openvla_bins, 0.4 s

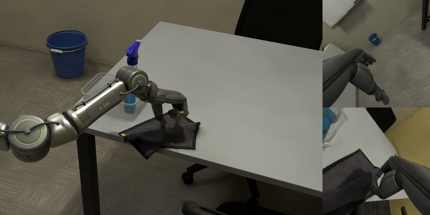R 39 59 1506, 25 88 41, 71 -45 54, 7, tips 19 37 147, 19 72 148, 8 52 88, -12 48 78, -25 47 71. L -1062 -213 1952, -3 83 56, -33 52 -79, 114, tips 18 13 147, 25 -124 148, 5 -124 149, -15 -125 145, -33 -123 122. Camera 1694, 2 -83 -56

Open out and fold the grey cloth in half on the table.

144 132 122 112 101 83 29 128 128 128 128 128 128 128 128 128 128 128 128 128 128 128 128 128 128 128 128 128 255 128 128 128 128 128 128 128 128 128 128 128 128 128 128 128
